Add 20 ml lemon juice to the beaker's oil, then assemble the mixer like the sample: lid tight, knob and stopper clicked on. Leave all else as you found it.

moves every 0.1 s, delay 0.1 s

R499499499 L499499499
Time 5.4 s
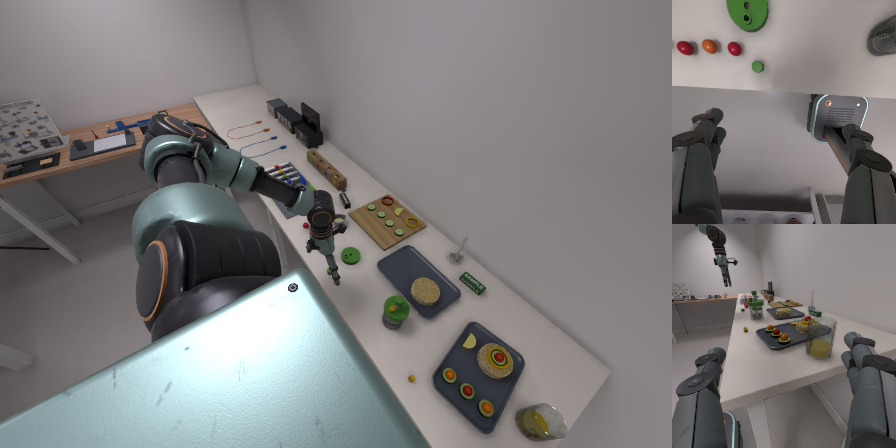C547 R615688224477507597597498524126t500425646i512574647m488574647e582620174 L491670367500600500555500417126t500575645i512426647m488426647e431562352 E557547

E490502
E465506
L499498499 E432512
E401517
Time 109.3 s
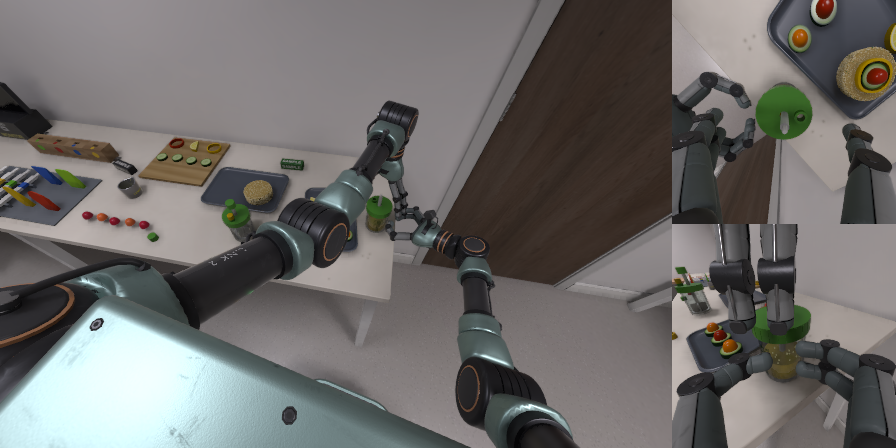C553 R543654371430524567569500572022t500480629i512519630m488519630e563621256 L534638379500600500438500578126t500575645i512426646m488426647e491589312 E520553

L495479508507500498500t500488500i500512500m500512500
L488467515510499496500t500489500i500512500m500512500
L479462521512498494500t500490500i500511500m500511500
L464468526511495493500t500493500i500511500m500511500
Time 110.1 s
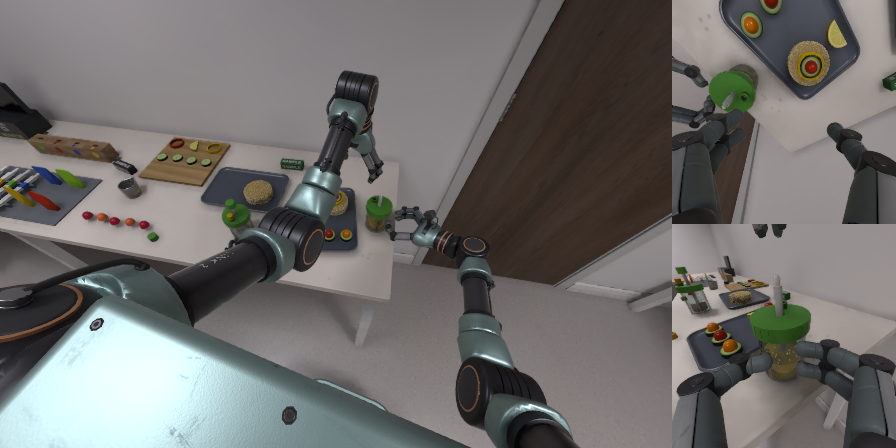C553 R543654371430524567569500572022t500480629i512519630m488519630e563621256 L511622395512597521429493570089t500556646i512451647m488451647e474599315 E520553

L437512511500490493500t500492499i500512488m500512488
L438513508499490494500t500491499i500512486m500513486
L437515506498489495500t500491495i500510490m500511490
L437515504498489495500t500491492i500504495m500504495
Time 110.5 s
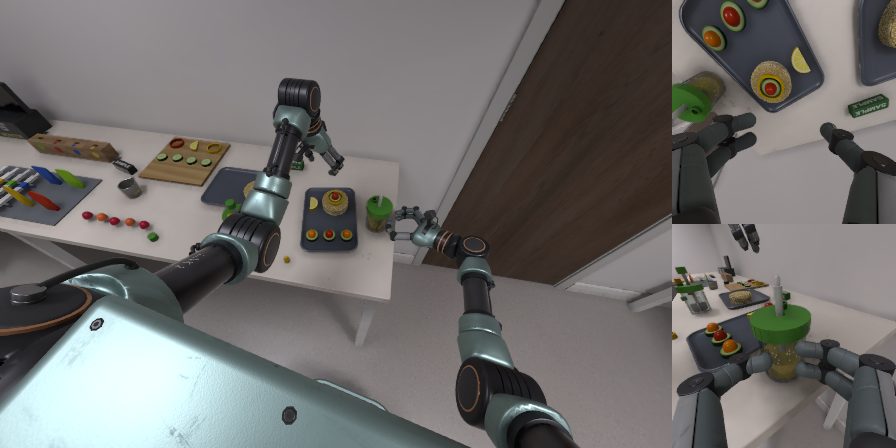C553 R543654371430524567569500572022t500480629i512519630m488519630e563621256 L486627399518596523419501559063t500547645i512467634m488467634e452605316 E520553

L437515502498489495500t500490488i500503498m500503498
L436515499498490495500t500488488
L437515498498490496500t500490494i500502499m500502499
L436515497498489497500t500493502i500508498m500508498
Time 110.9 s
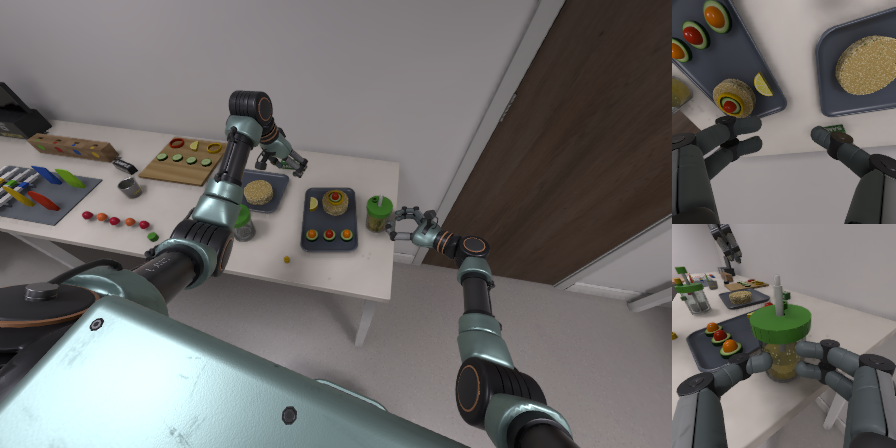C553 R543654370430524567569500572022t500480629i512519630m488519630e563621256 L464633400521595523412507548047t500535634i512471631m488471631e434606314 E520553

L438514495498488497500t500504503i500501500m500501500
L437514493498488497500t500502498
L438513492497489498500t500500495m500497501
L438512491497489498500t500497496
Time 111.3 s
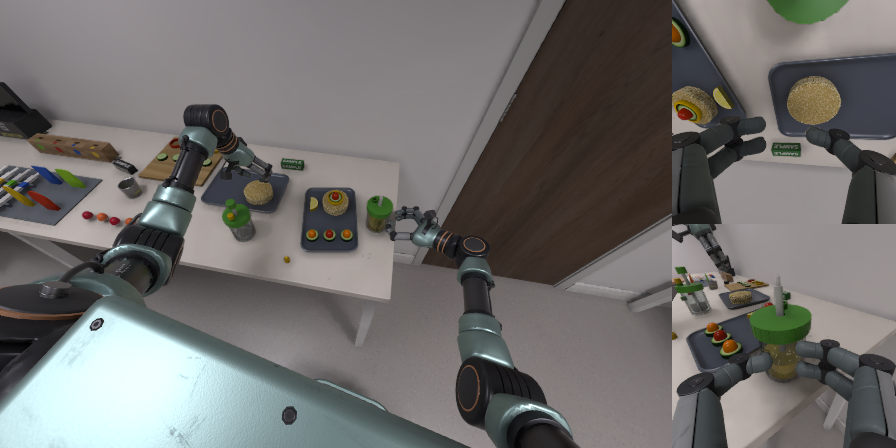C553 R543654371430524567569500572022t500480629i512519630m488519630e563621256 L437639399521595524406513533041t500532633i512474630m488474630e414603308 E520553

L438512489497489499500t500497498i500504499m500503499
L437511487497488500500i500499500m500499500
L438510485497488500500
L439509483496489501500
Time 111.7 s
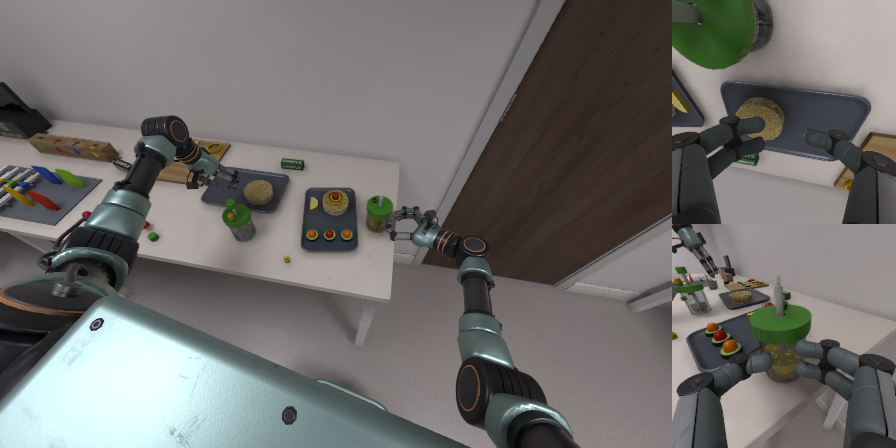C553 R543654371430524567569500572022t500480629i512519630m488519630e564621256 L408645395519596523402516514038t500529629i512474630m488474630e396595301 E520553

L440509481496489501500
L441508478495488502500
L442507474494488504500
L445506469492489505500t500501500
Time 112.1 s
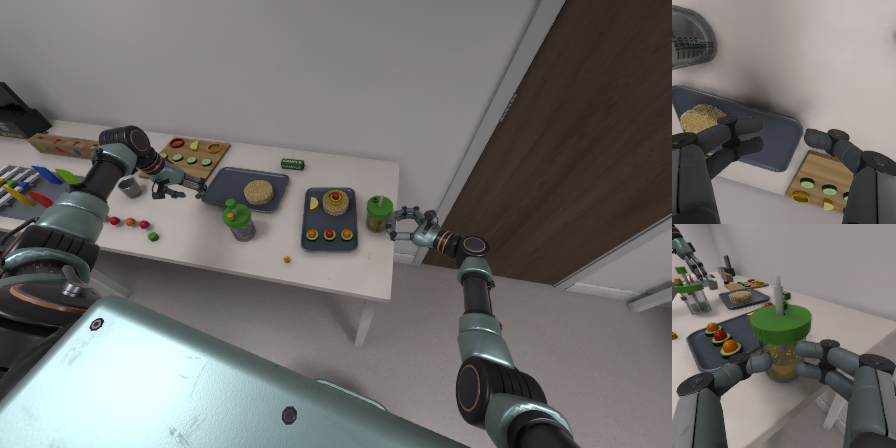C553 R543654371430524567569500572022t500480629i512519630m488519630e564621257 L387649388515597520401516499040t500529629i512472630m488472630e389589298 E520553

L447506465491489506500
L455506462490489506500
L464505461490490506500
L475503467491493505500
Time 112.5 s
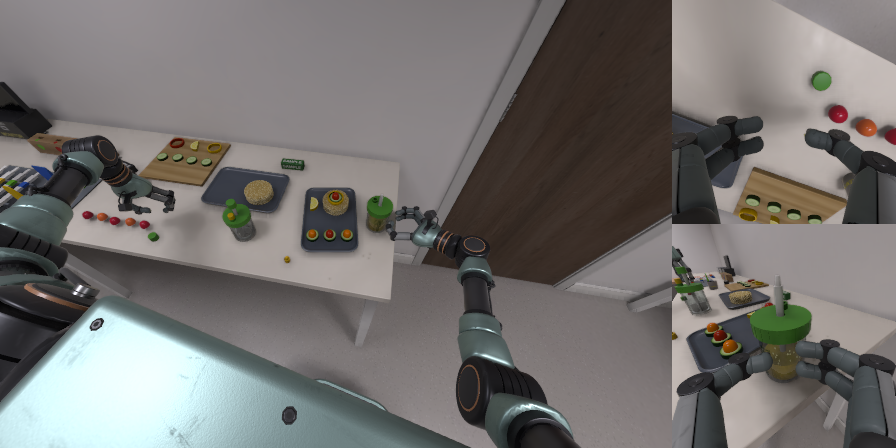C553 R544654371430524567569500572022t500480629i512519630m488519630e564621257 L363653373504600508402506480041t500529629i512472630m488472630e381582292 E520553

L485501478494496504500
R501499499 L494500488
hold
hold
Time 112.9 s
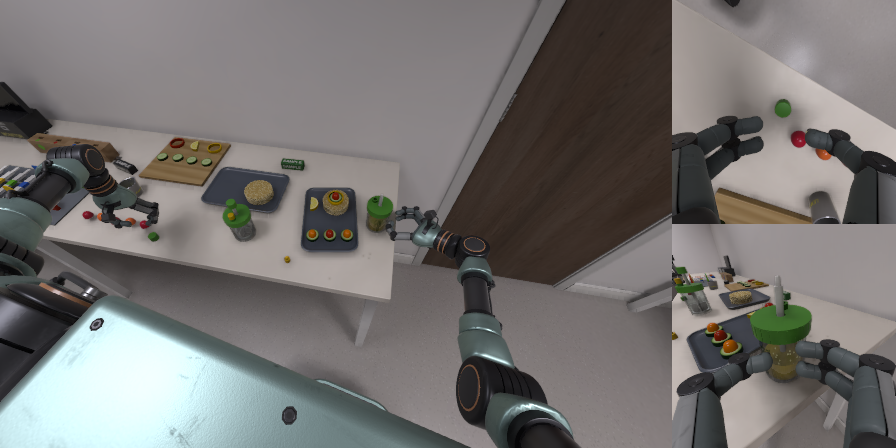C553 R544653371430524567569500572022t500480629i512519630m488519630e564621257 L357654366500600501403500475041t500529629i512472630m488472630e380580290 E520553

hold
hold
hold
hold
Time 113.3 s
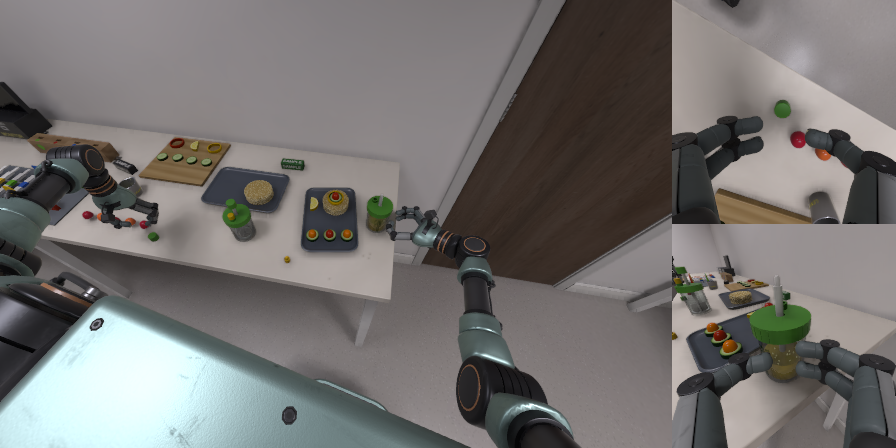C553 R544653371430524567569500572022t500480629i512519630m488519630e564621257 L357654366500600501403500475041t500529629i512472630m488472630e379579290 E520553

L502498498
hold
hold
hold
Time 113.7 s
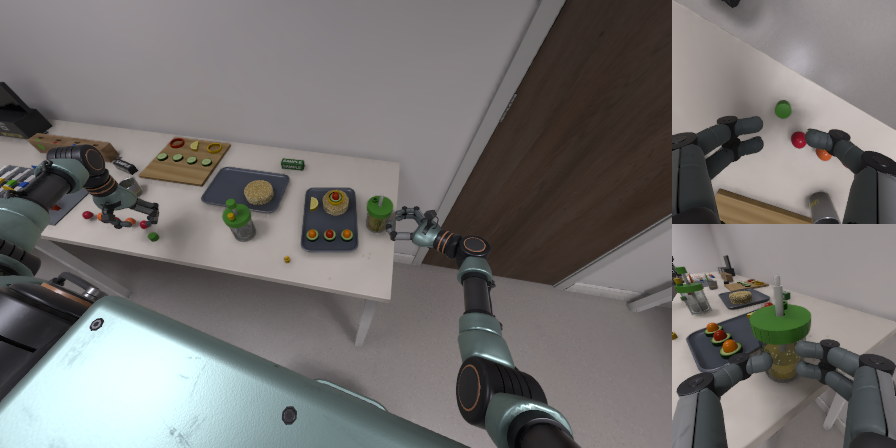C553 R544654371430524567569500572022t500480629i512519630m488519630e564621257 L357654366500600501403500475041t500529629i512472630m488472630e379579290 E520553

L501500498
L501506498
L502513497499500500500
L502521498
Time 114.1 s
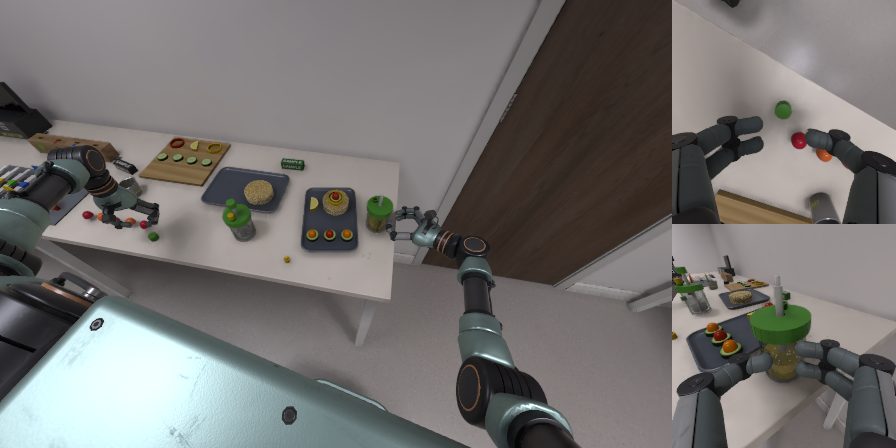C553 R544654371430524567569500572022t500480629i512519630m488519630e564621257 L357655365500600501403500475041t500529629i512472630m488472630e380580290 E520553

L502527498
L501527498
L501523498
L501517498
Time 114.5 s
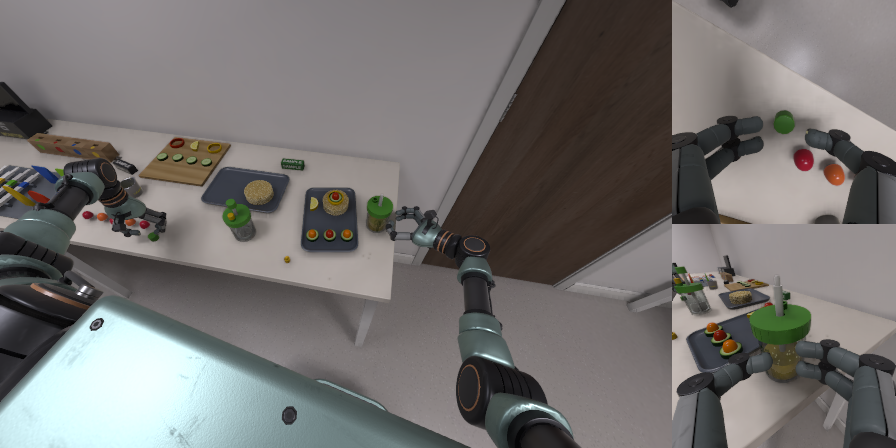C553 R544654371430524567569500572022t500480629i512519630m488519630e564621257 L358665365500600499403500475041t500529629i512472630m488472630e385588292 E520553

L501512498
L500505499
hold
hold
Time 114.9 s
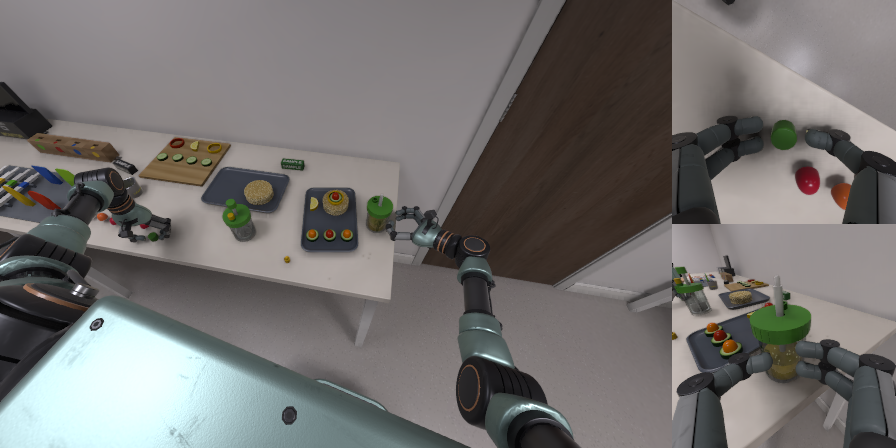C553 R544653371430524567569500572022t500480629i512519630m488519630e564621257 L358671365500600499403500475041t500529629i512472630m488472630e388591294 E520553

hold
hold
hold
hold
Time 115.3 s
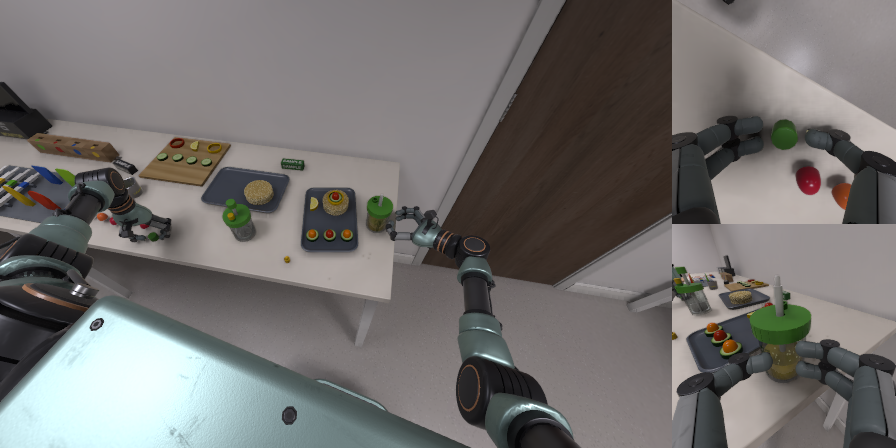C553 R544654371430524567569500572022t500480629i512519630m488519630e564621257 L358671365500600500403500475041t500529629i512472630m488472630e388591295 E520553

hold
hold
Lt500495500i500505500m500505500
hold
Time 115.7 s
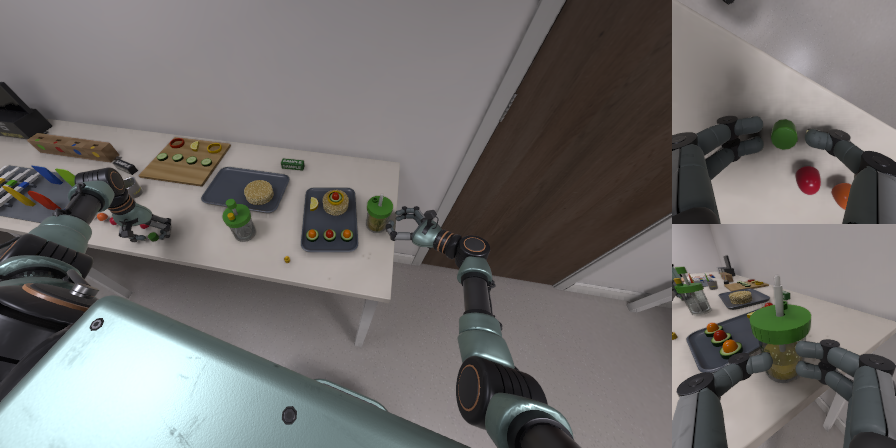C553 R544654371430524567569500572022t500480629i512519630m488519630e564621257 L358671365500600500403500475041t500529629i512472630m488472630e388591294 E520553

Lt500495500
Li500504500m500505500
Lt500498500i500504500m500505500
Lt500498500i500504500
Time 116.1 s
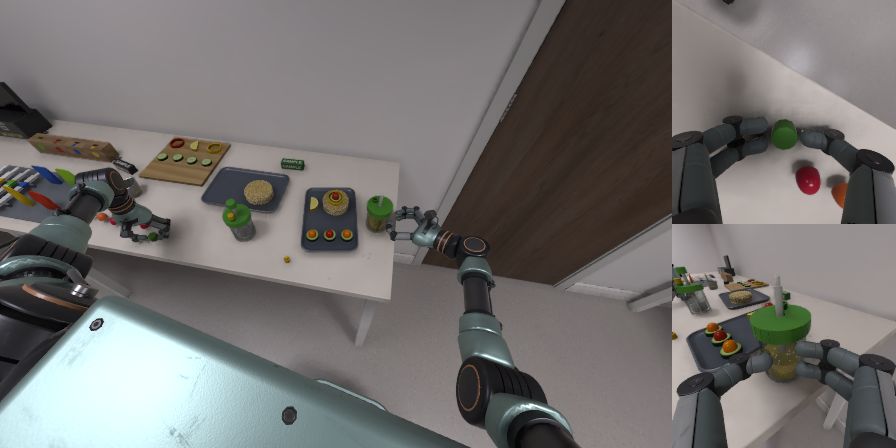C553 R544653371430524567569500572022t500480629i512519630m488519630e564621257 L358671365500600500403500475030t500524629i512477630m488478630e388591294 E520553

Lt500497500i500504500m500505500
Lt500496500i500504500m500505500
Lt500496500i500504500
Lt500496500i500504500m500505500
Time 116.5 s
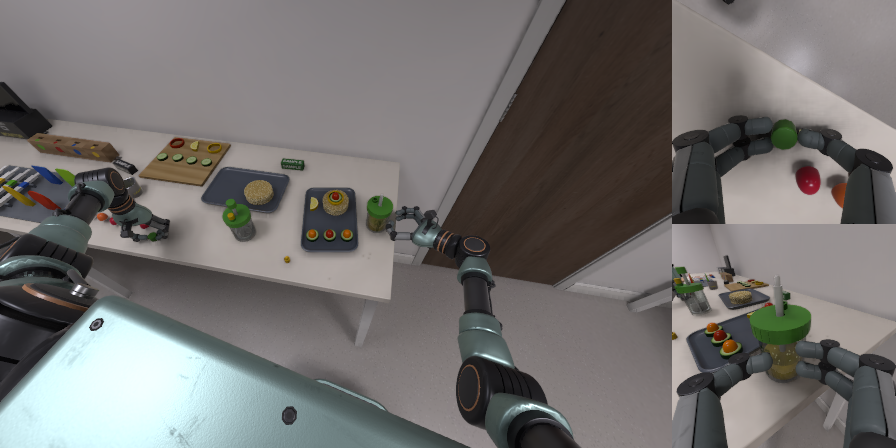C553 R544653371430524567569500572022t500480629i512519630m488519630e564621257 L358671365500600500403500475021t500521629i512482630m488483630e388591294 E520553

Lt500502500i500504501m500499500
Li500502501m500499500
Lt500497498i500501499m500502499
Lt500493497i500502498m500505498
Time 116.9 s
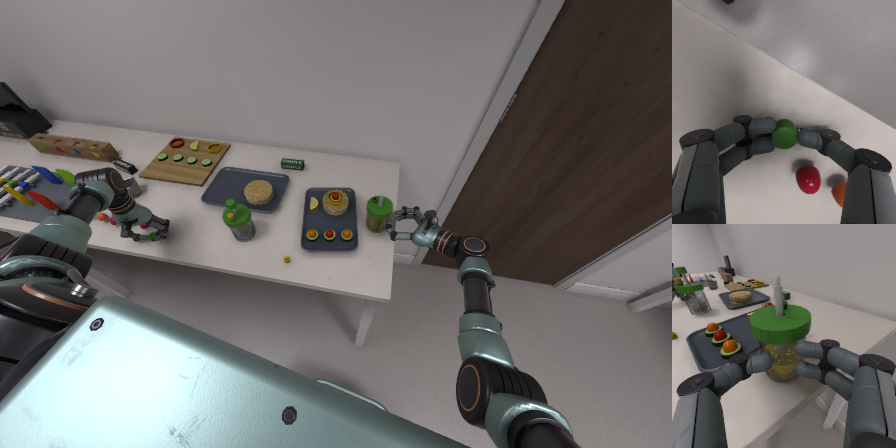C553 R544654371430524567569500572022t500480629i512519630m488519630e564621257 L358671365500600500403500475021t500522630i512485631m488483631e388591295 E520553

Lt500495498m500504498
hold
L501499498t500496498i500504498m500504498
hold
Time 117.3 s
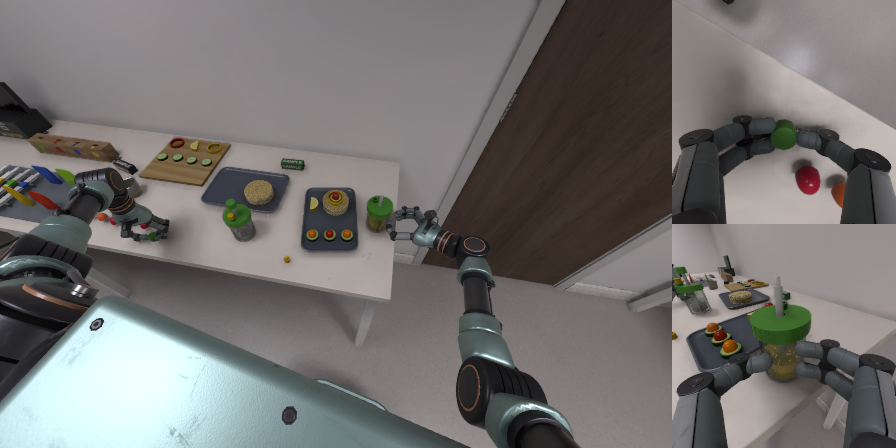C553 R544653371430524567569500572022t500480629i512519630m488519630e564621257 L358671365500600500403500475018t500520629i512484630m488484630e388591294 E520553

Lt500495498i500505498m500505498
hold
hold
hold
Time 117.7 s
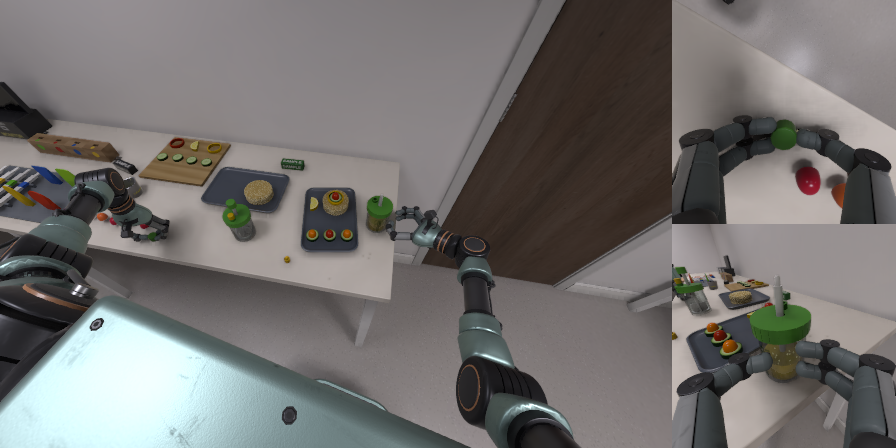C553 R544654371430524567569500572022t500480629i512519630m488519630e564621257 L358671365500600500403500475018t500519629i512485630m488485630e388591294 E520553

L500488499
L501476499
L502461501500500499500
L507454504499499498500
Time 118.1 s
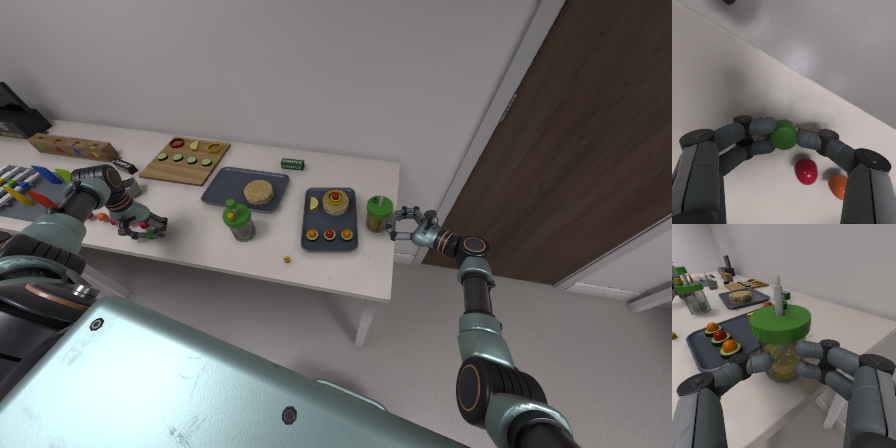C553 R544654371430524567569500572022t500480629i512519630m488519630e564621257 L358667365500600500403500475018t500519629i512485630m488485630e386589293 E520553

L519462513497499496500m500506498
L532475523496499493500i500504498m500505498
L546489528495499492500t500494498i500505498m500506498
L555498528495500494500t500495498i500504498
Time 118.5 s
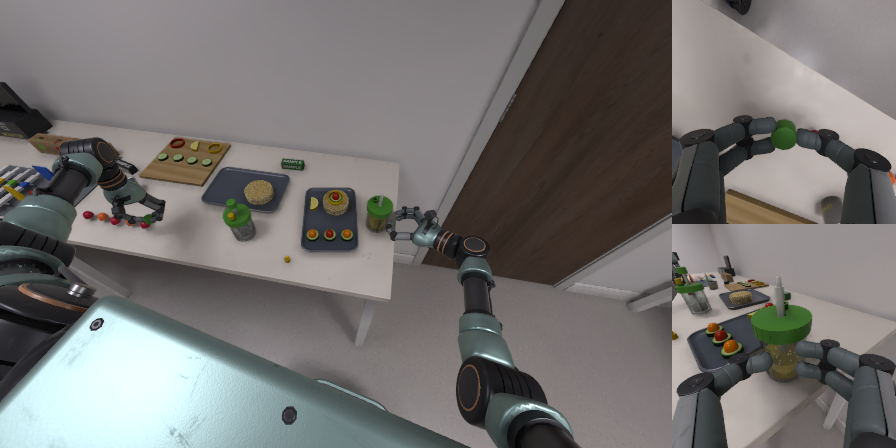C553 R544653371430524567569500572022t500480629i512519630m488519630e564621257 L365653371505600496404504474018t500519629i512485630m488485631e387586298 E520553

L560503525496502496500
L560502522497503496500m500505497
L561499518497503497500
L562497516498503498500
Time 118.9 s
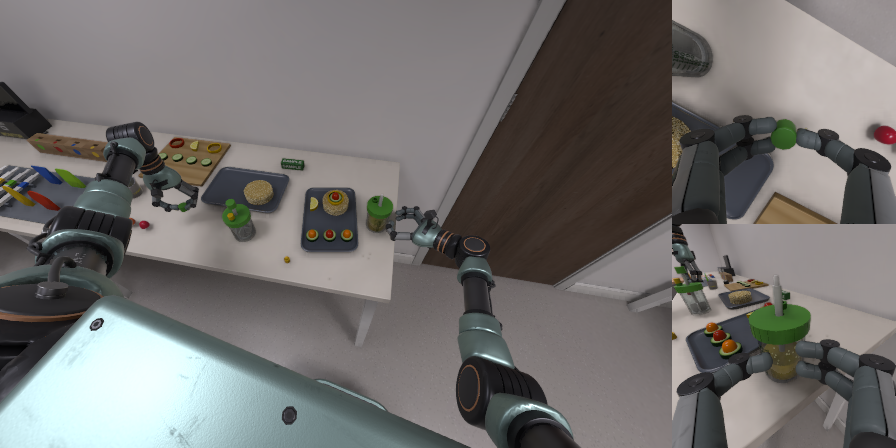C553 R543654371430524567569500572022t500480629i512519630m488519630e564621256 L388653382513599490404510475018t500519629i512485631m488485631e402591310 E520553

L563495515499504498500
L563493514499504498500
L564491512499504499500
L563489510500504499500
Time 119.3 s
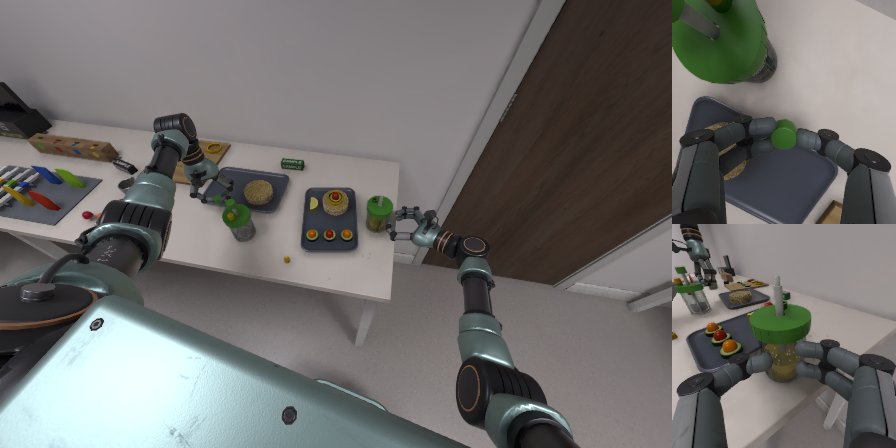C553 R543654371430524567569500572022t500480629i512519630m488519630e564621256 L416652389515598486403512480018t500519629i512485630m488485631e419595318 E520553

L564488507500504499500
L564486506500504500500
L564485504501504500500
L563483503501504500500
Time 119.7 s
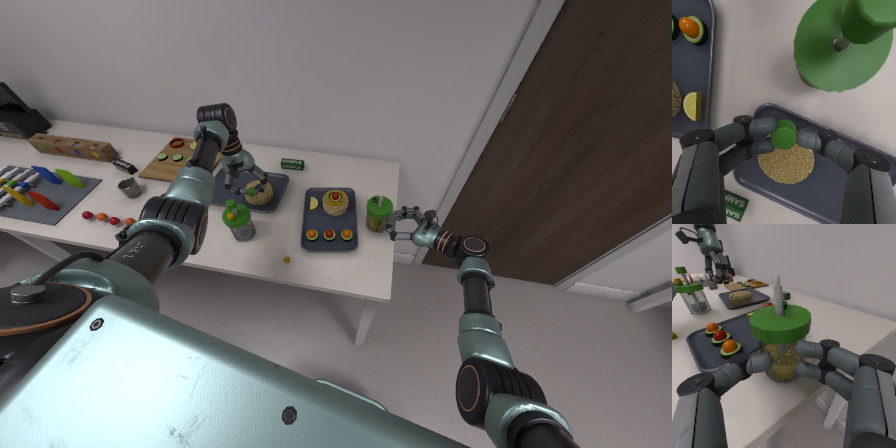C553 R543653371430524567569500572022t500480629i512519630m488519630e563621256 L439648392515598485402513485018t500519629i512485630m488485631e430596321 E520553

L565483501501505501500
L564482500502505501500
L564482497502505501500
L564481496503504501500
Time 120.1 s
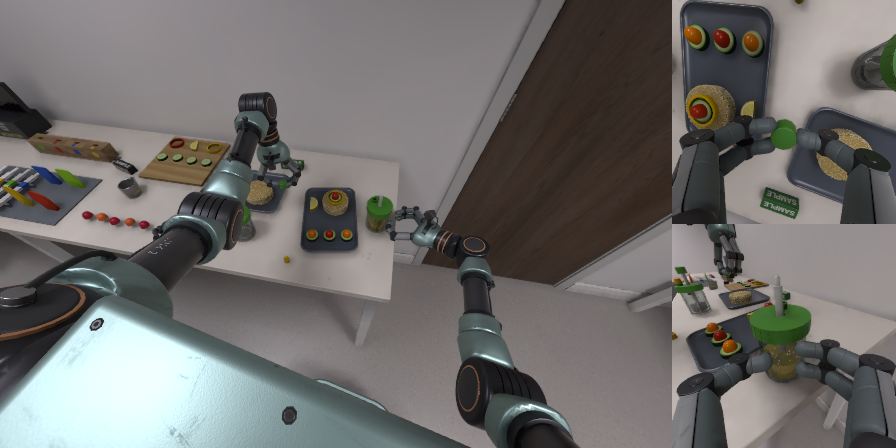C553 R543654370430524567569500572022t500480629i512519630m488519630e563621256 L468640394513598487401512493018t500519629i512485630m488485631e450596324 E520553

L563480495503504502500
L563481492503504502500
L563481491503505502500
L561483490504504502500
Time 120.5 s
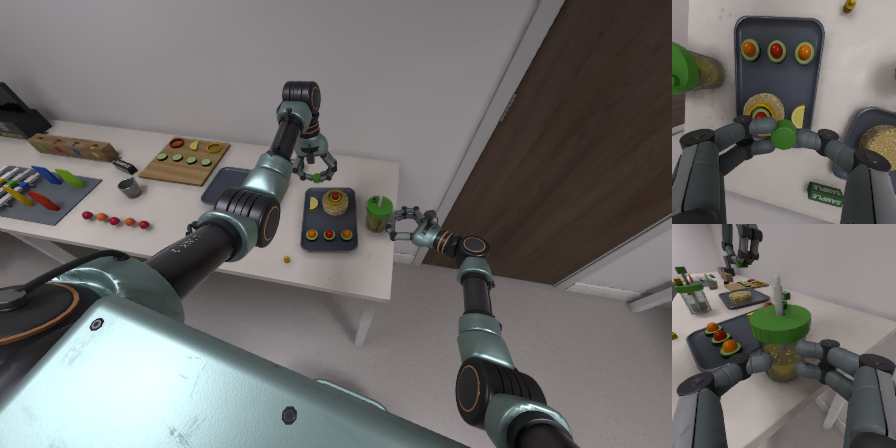C553 R543654370430524567569500572022t500480629i512519630m488519630e563621256 L491634392510599489400509498018t500519629i512485630m488485631e463593323 E520553

L562483488505504502500
L561486485505504502500
L559493484505504502500
L554501485504504502500
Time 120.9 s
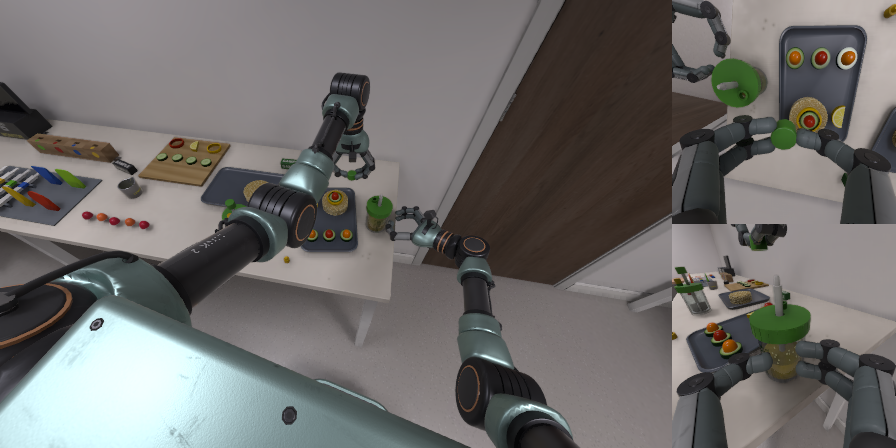C553 R543654370430524567569500572022t500480629i512519630m488519630e563621256 L519627387505600496400506506018t500519629i512485630m488485631e483586319 E520553

L543507487504503502500
L527509491m500506497
L512507494i500505498
L503502497
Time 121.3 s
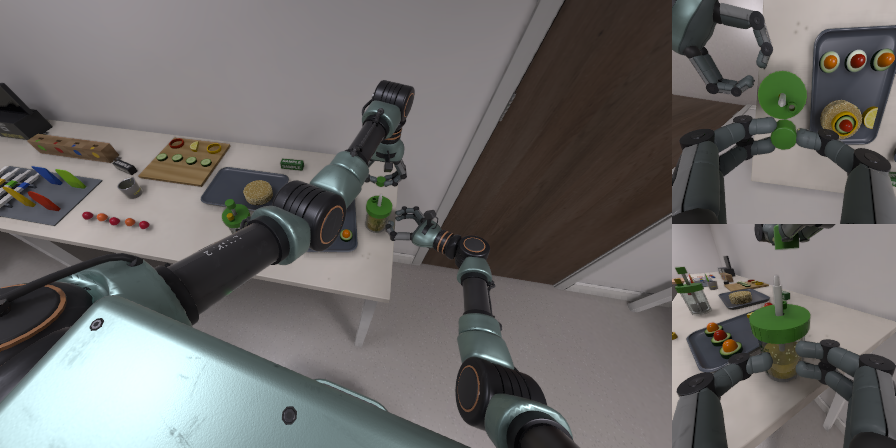C553 R543654371430524567569500572022t500480629i512519630m488519630e563621256 L534630383503600500400503509018t500519629i512485630m488485631e490583316 E520553

L499500499
hold
hold
hold
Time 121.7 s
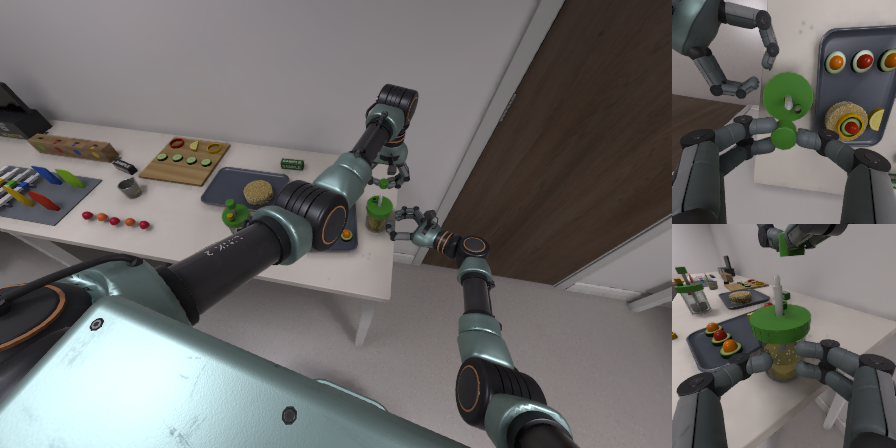C553 R543654370430524567569500572022t500480629i512519630m488519630e563621256 L535631383503600500400503509018t500519629i512485631m488485631e491583316 E520553

hold
hold
hold
L498499499
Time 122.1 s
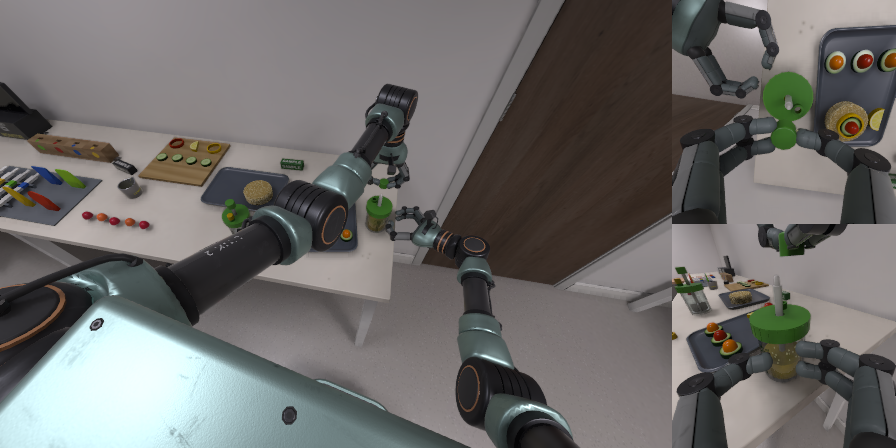C553 R543654371430524567569500572022t500480629i512519630m488519630e563621256 L535631383503600500400503509018t500519629i512485631m488485631e491583316 E520553

L497499499
hold
hold
hold
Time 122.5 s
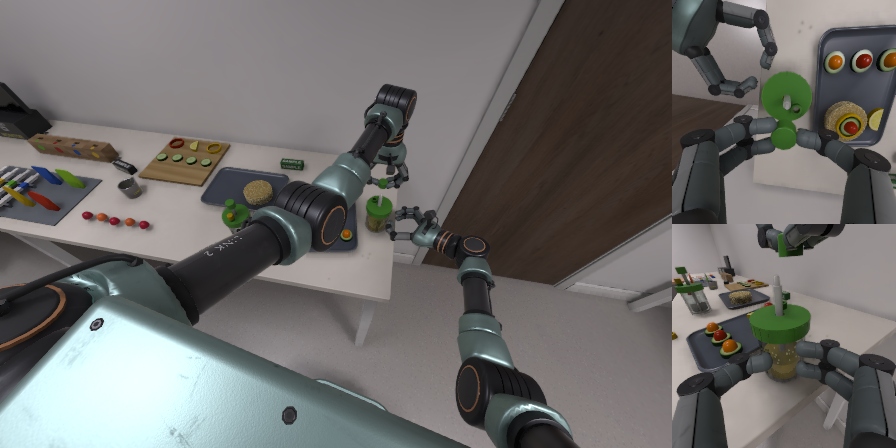C553 R543654370430524567569500572022t500480629i512519630m488519630e563621256 L534631383503600500400503509018t500519629i512485631m488485631e490583316 E520553

hold
hold
hold
hold
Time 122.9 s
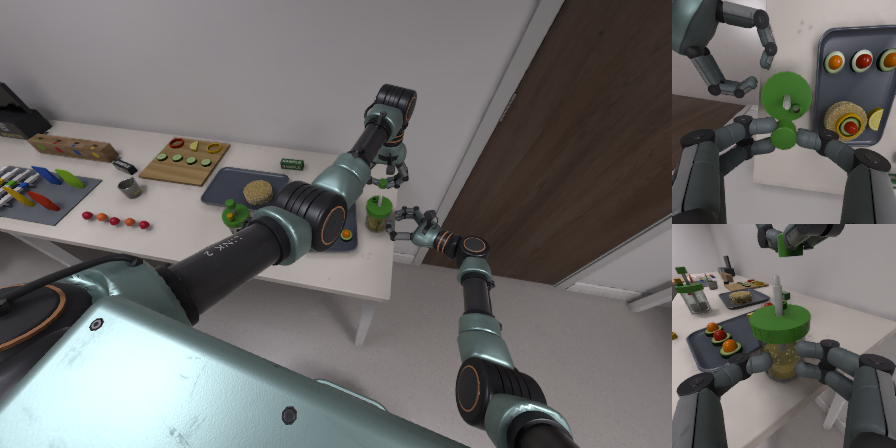C553 R543654371430524567569500572022t500480629i512519630m488519630e563621256 L534631383503600500400503509018t500519629i512485631m488485631e490583316 E520553

hold
hold
hold
hold
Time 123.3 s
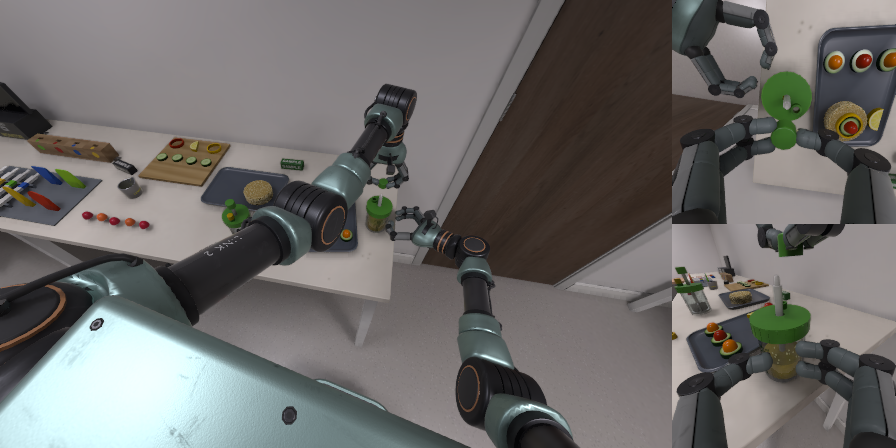C553 R543654371430524567569500572022t500480629i512519630m488519630e563621256 L534631383503600500400503509018t500519629i512485631m488485631e490583316 E520553

L498501491501501500500
L496504484
L496507484
L497507490
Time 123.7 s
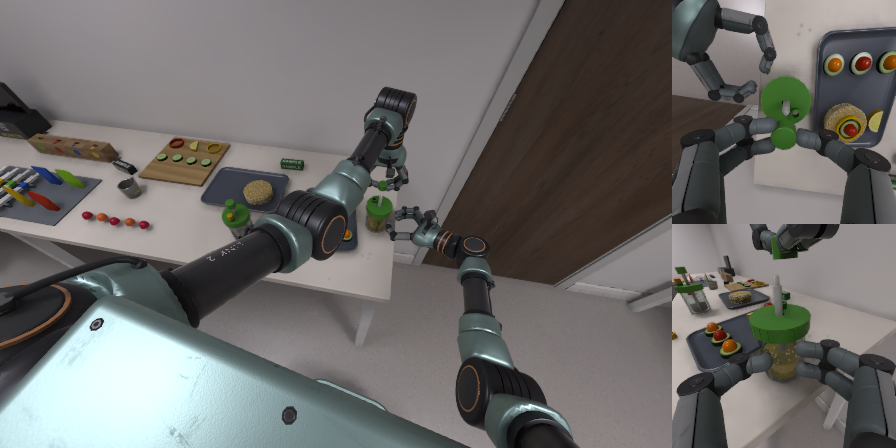C553 R543654370430524567569500572022t500480629i512519630m488519630e563621256 L534632380503600500401503510018t500519629i512485631m488485631e491588313 E520553

L499504495
Lt500496499i500504498m500506496
hold
L499499499
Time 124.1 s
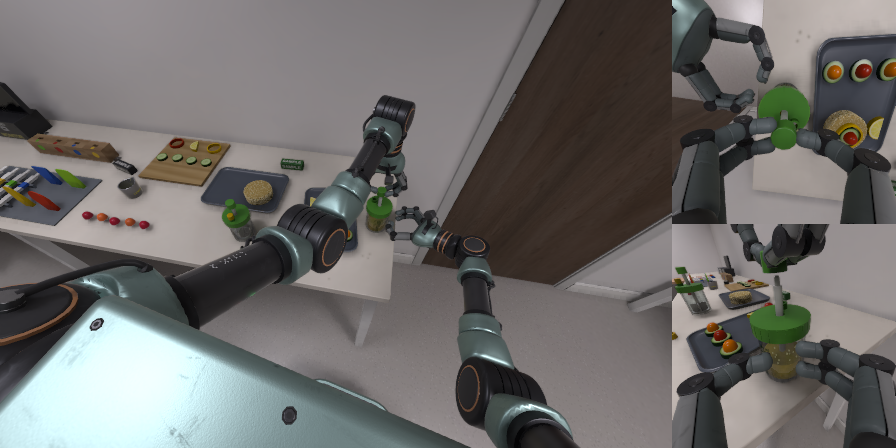C553 R543654371430524567569500572022t500480629i512519630m488519630e563621256 L533634378503600500401503510018t500519629i512485631m488485630e491591311 E520553

hold
L499500499
L499502499
L499504499
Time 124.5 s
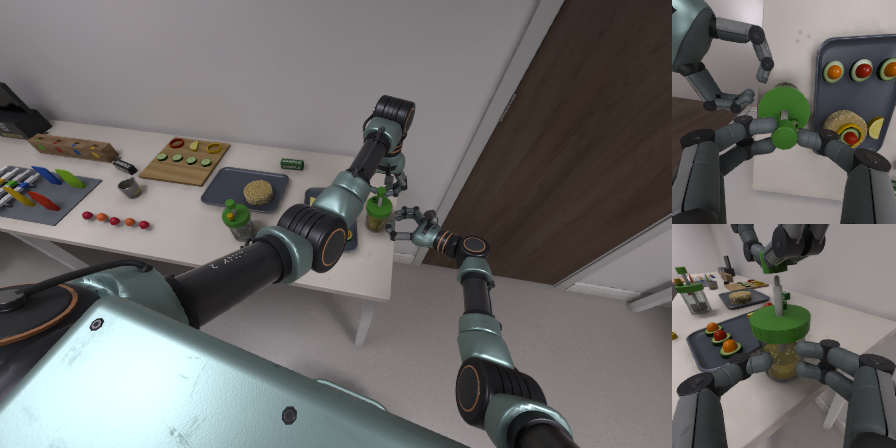C553 R543653371430524567569500572022t500480629i512519630m488519630e563621256 L533634378503600500401503510018t500520629i512485631m488485630e491591311 E520553

L499505499
L499504499t500494498m500507497
L499503499
L499503499i500505498
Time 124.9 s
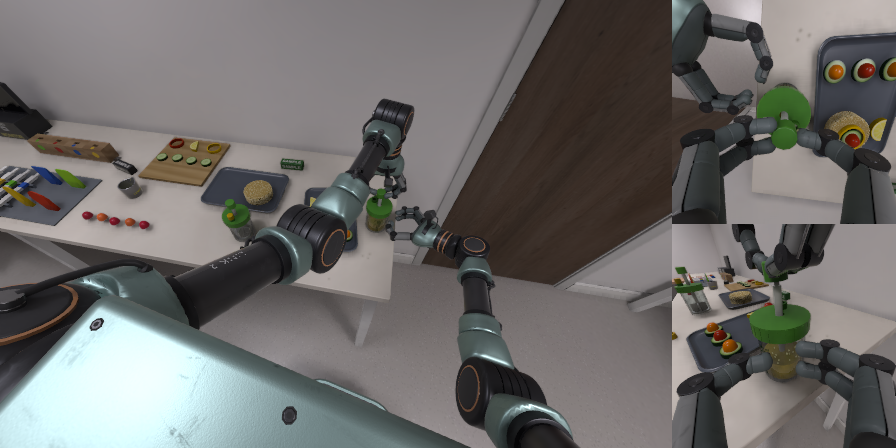C553 R543654371430524567569500572022t500480629i512519630m488519630e563621256 L533637378503600500401503510018t500520629i512485631m488485630e490592311 E520553

L499504499m500507496
L499504498
L499506498t500493497i500505497
L499499499i500506497m500508496
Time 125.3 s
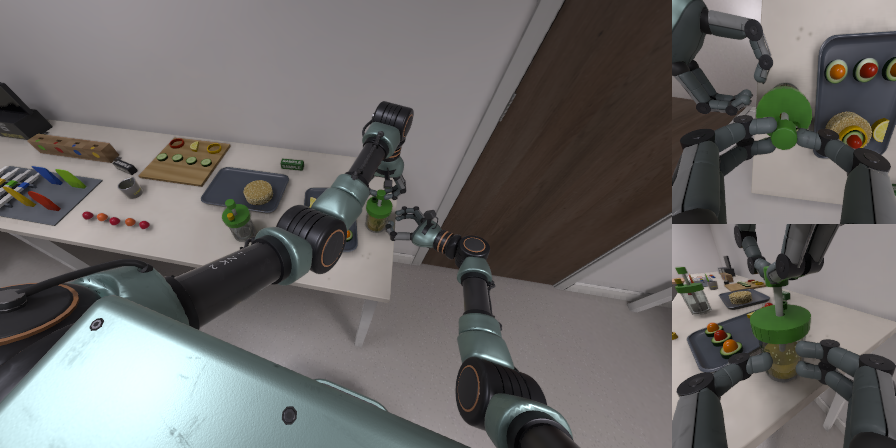C553 R543653371430524567569500572022t500480629i512519630m488519630e563621257 L533637379503600501401503510018t500519629i512485630m488485630e490592311 E520553

hold
hold
hold
hold
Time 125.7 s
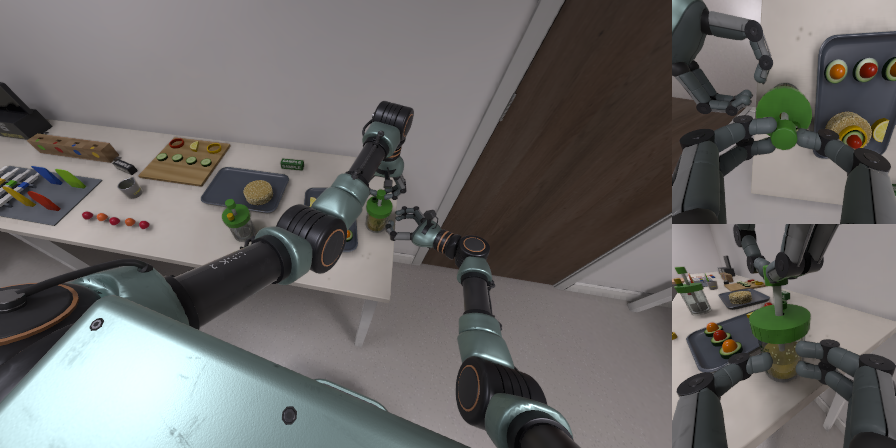C553 R543654371430524567569500572022t500480629i512519630m488519630e563621256 L533637379503600500401503510018t500519629i512485630m488485630e490592311 E520553

hold
hold
L499502499t500489495i500509496m500511494
L499505499t500488494i500510495m500512493
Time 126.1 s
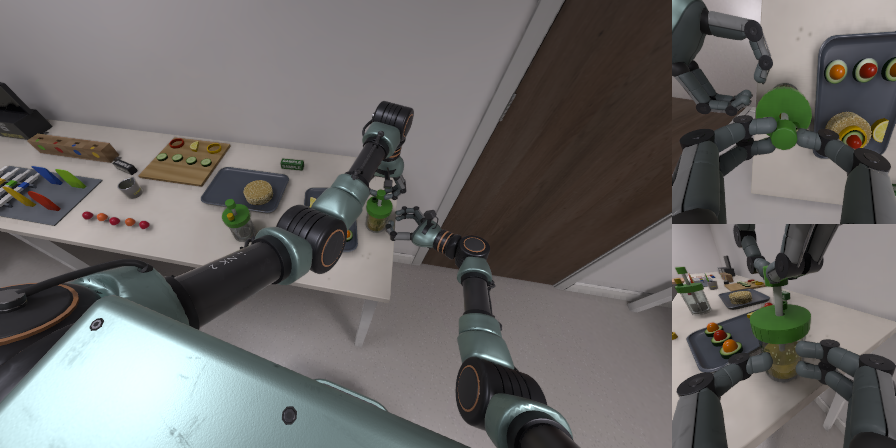C553 R543654371430524567569500572022t500480629i512519630m488519630e563621256 L533637379503600500401503510018t500519629i512485630m488485630e490592311 E520553

L498508498t500487494i500511495m500513493
L498510498t500485493i500512494m500514492
L498513498t500483492i500514493m500516491
L498516499t500483491
